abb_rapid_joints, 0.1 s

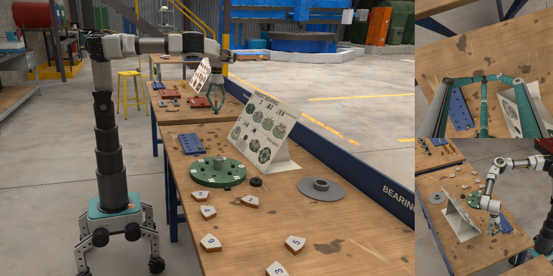R joints 95 25 -108 74 -82 75 -84, 598 -54 951, 1 0 -100, 67 -74 0, 10, tips 0 -10 199, 10 6 199, -11 7 199. Torso joints 420. Base. Camera 66 -1620 1434, 27 89 -37, 96 -29 1
MoveAbsJ [94.9,24.6,-107.6,74.3,-82.3,75.2,-83.8], vmax, fine, tool0;
g_MoveTo 10.4;
Set_thumb [0.0,-9.8,198.8];
Set_index [10.4,6.2,199.0];
Set_middle [-11.0,6.9,199.2];
Set_torso [419.7];
Set_base [0.0,0.0,0.0];

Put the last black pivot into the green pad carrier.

MoveAbsJ [96.5,36.5,-108.7,83.9,-83.6,75.5,-80.2], vmax, fine, tool0;
g_MoveTo 0.0;
Set_thumb [0.0,4.2,192.8];
Set_index [-9.5,-4.9,190.0];
Set_middle [9.0,-5.9,190.2];
Set_base [-0.1,-0.1,0.0];
